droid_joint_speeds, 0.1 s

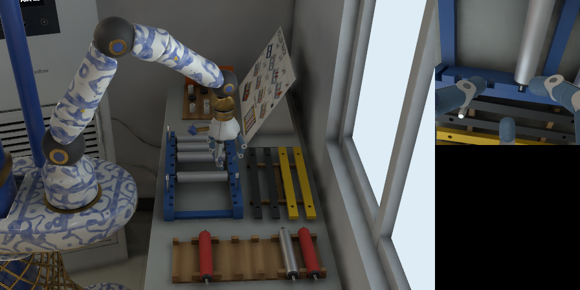R joints 1 23 19 107 -10 50 -49, 484 108 125, 2 0 -100, 32 95 0, 51, tips 0 -34 147, 29 17 147, -29 17 147. Torso joints 493. Base. Camera 442 -1184 1071, 1 82 -57, 100 -1 0

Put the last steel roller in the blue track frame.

[0.13, 0.29, -0.30, -0.52, 0.08, 0.19, 0.47, 0.64, 0.000, 0.000, 0.000, 0.000, 0.000, 0.000, 0.000, 0.000, 0.000, 0.000, 0.000, 0.000, 0.00]
